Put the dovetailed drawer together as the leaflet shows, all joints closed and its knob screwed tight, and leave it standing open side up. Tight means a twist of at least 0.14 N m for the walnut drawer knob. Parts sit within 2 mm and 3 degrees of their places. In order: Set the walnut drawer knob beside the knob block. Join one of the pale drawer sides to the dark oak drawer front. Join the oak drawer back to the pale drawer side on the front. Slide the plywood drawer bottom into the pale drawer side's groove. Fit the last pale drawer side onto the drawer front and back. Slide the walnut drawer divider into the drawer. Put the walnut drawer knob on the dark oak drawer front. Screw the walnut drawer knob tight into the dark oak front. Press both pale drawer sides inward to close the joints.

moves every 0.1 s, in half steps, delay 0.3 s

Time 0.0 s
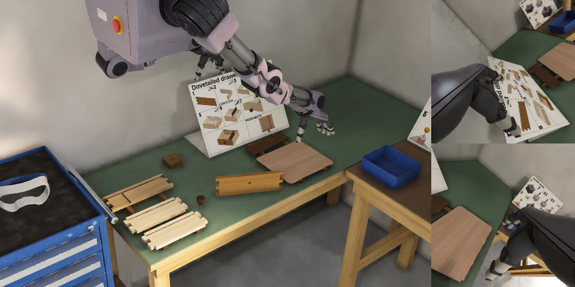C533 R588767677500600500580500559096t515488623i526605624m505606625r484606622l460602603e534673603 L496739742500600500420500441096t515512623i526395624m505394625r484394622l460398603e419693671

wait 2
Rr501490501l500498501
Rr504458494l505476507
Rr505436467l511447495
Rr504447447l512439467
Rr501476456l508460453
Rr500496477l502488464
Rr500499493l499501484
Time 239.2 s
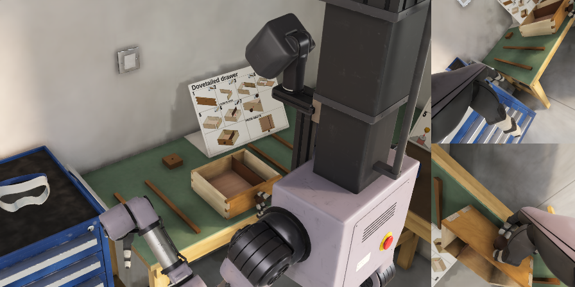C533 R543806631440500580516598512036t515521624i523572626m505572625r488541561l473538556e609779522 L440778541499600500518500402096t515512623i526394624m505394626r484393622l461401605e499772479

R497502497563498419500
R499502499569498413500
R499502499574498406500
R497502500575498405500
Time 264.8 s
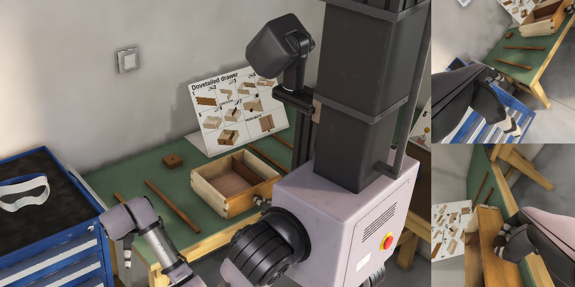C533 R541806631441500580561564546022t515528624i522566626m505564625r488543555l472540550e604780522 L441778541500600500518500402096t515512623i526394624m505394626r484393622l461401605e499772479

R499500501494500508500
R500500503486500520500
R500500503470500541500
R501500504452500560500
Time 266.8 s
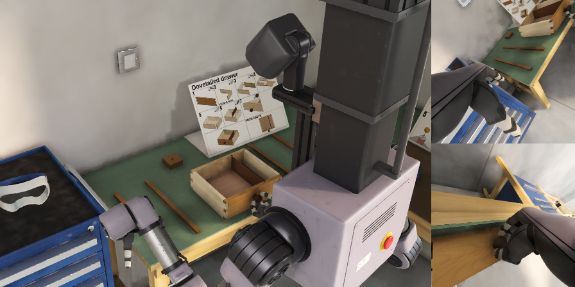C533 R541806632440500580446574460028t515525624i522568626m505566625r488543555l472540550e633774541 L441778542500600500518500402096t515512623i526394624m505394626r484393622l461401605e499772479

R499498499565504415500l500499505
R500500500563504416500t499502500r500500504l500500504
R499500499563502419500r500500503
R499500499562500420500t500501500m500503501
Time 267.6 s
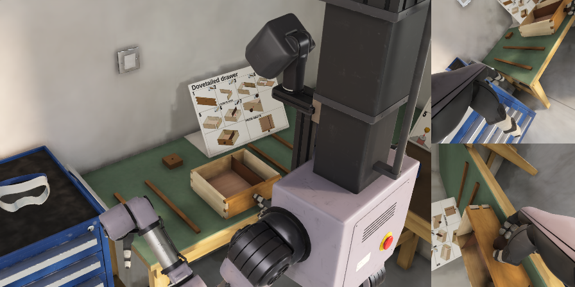C533 R541806632441501581559569543037t515521624i523573625m505573626r489540566l473538559e603780522 L441778541500600500518500402096t515512623i526394624m505394626r484393622l461401605e499772479

R500500500574498404500
R499500499575498402500
R497500500575498402500
R499502501575498405500t500501500m500498500
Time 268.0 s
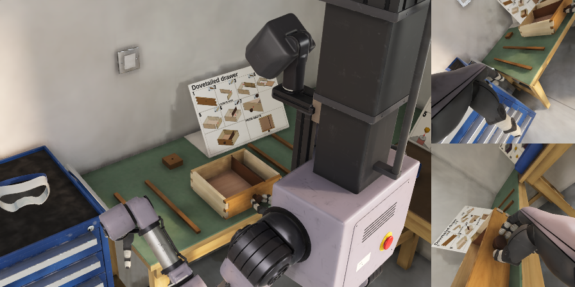C533 R541806632441500581580507559036t515521624i523573625m505572626r489540566l473538560e604780528 L441778541500600500518500402096t515512623i526394624m505394626r484393622l461401605e499772479

R501502501562498420500t500505500i500496500m500495500
R501502501546498438500m500494500
R500500500526498464500t500505500i500496500m500494500
R500500500512498486500t500505500i500496500m500499500
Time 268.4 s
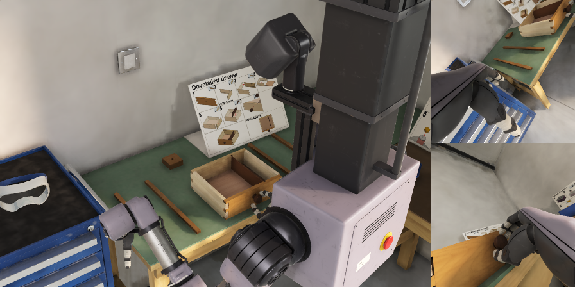C533 R541806631441500580558431543035t515522624i523573625m505571626r489540566l473538560e604779542 L441778541500600500518500402096t515512623i526394624m505394626r484393622l461401605e499772479

Ri500496500
Rt500501500i500501500m500498499
Rt501509497i500496498m500492497r500500499l500500499
Rt502521493i499490497m500487495r500500497l500500497
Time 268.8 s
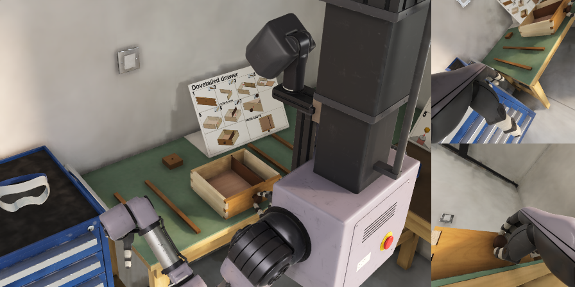C533 R541806631440500580540413530026t515527625i522568625m505567626r489540566l473538560e606778549 L441778541500600500518500402096t515512623i526394624m505394626r484393622l461401605e499772479

Rt503531488i499484495m500483493
Rr500500497
Rt503529489i499486496r500500497l500500498
Rl500500498
Rr500500497l500500498
Rr500501497l500500498
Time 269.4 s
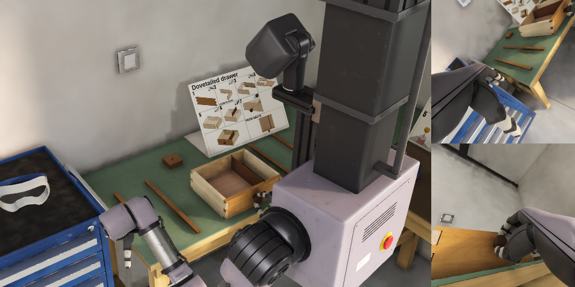C533 R541806631440500580540413530022t515529624i522567625m505565625r489540563l473538557e606778549 L441778541500600500518500402096t515512623i526394624m505394626r484393622l461401605e499772479

hold
Rr500501497l500501498
hold
hold
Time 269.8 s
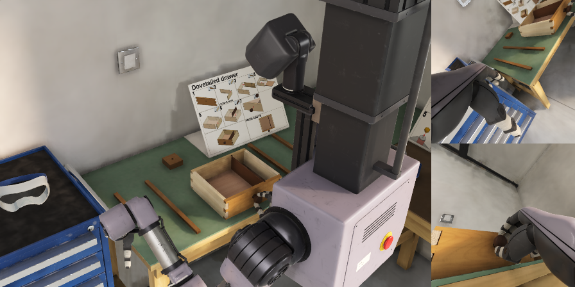C533 R541806631440500580540413530022t515529624i522567625m505565625r489540559l473538554e606778549 L441778541500600500518500402096t515512623i526394624m505394626r484393622l461401605e499772479

Rt504529489r500501499l500501498
hold
hold
hold
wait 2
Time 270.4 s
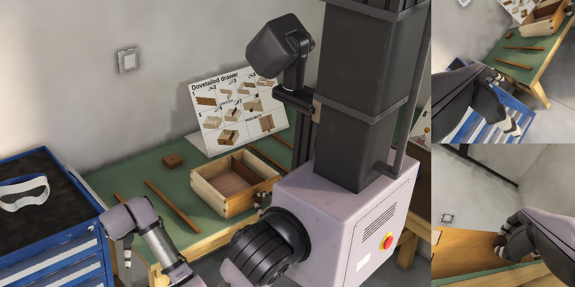C533 R541806631440500580540413530022t515529624i522567625m505565625r488542556l472539551e606778549 L441778541500600500518500402096t515512623i526394624m505394626r484393622l461401605e499772479

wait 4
R499500501497502503500
R497500503493502510500
R497500503483500522500
R497500503471500536500
R499500501467500543500
R499500501468500542500
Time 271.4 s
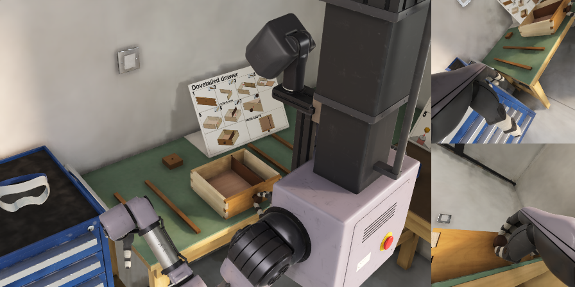C533 R541806632440500580546418534022t515529624i522567625m505565625r488542556l472539551e605778548 L441778541500600500518500402096t515512623i526394624m505394626r484393622l461401605e499772479

R499500501480500528500
hold
hold
hold
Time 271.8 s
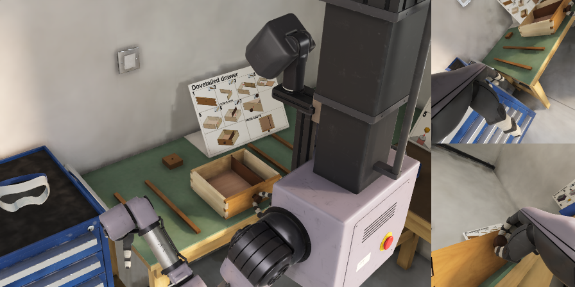C533 R541806632440500580564440548022t515529624i522567625m505565625r488542556l472539551e604779543 L441778541500600500518500402096t515512623i526394624m505394626r484393622l461401605e499772479

R499500501484500521500
R499500501468500542500
R497500500461500549500
R499500501467500543500
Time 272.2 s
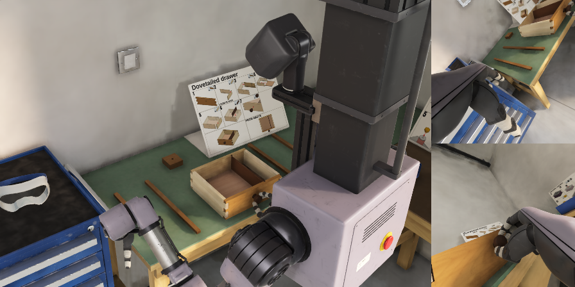C533 R541806632440499580568447551022t515529624i522567625m505565625r488542556l472539551e604780541 L441778541500600500518500402096t515512623i526394624m505394626r484393622l461401605e499772479

R499500501480500528500
R499500501491500511500
hold
hold
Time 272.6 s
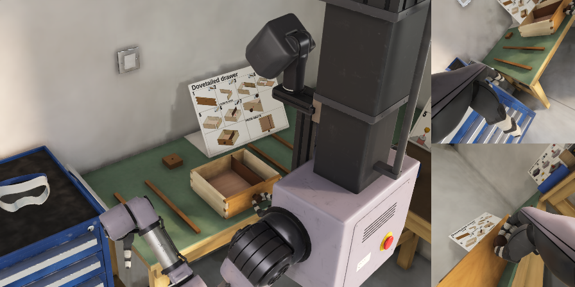C533 R541806632440499580579480559022t515529624i522567625m505565625r488542556l472539551e604780535 L441778541500600500518500402096t515512623i526394624m505394626r484393622l461401605e499772479

hold
R499500501484500521500
R499500501468500542500
R497500500462500550500
R499500501467500543500
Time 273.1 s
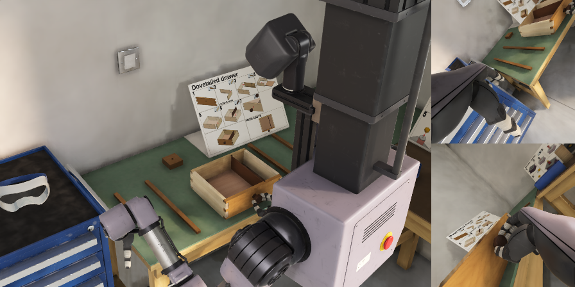C533 R541806632440499580579484559022t515529624i522567625m505565625r488542556l472539551e604780533 L441778541500600500518500402096t515512623i526394624m505394626r484393622l461401605e499772479

R499500501478500527500
hold
hold
hold
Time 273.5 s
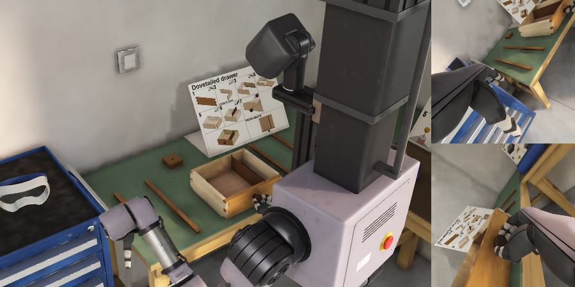C533 R541806632440499580579520559022t515529624i522567625m505565625r488542556l472539551e604780528 L441778541500600500518500402096t515512623i526394624m505394626r484393622l461401605e499772479

R499500501484500521500
R499500501468500542500
R499500501462500550500
R499500501467500543500
